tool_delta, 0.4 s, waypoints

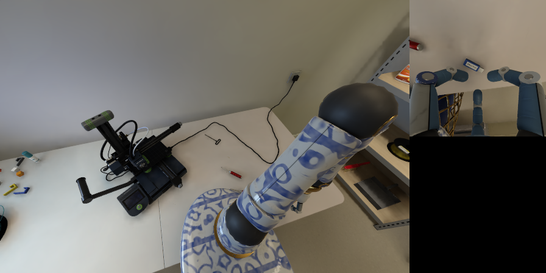R 383 728 217, 0 100 0, 92 0 -40, 38, tips 0 -27 132, 23 14 133, -23 13 133. Base. Camera 1529, 0 78 63, 100 0 0

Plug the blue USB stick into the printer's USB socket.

R500501500499501501497t500502500i498499500m502499499 B500500500
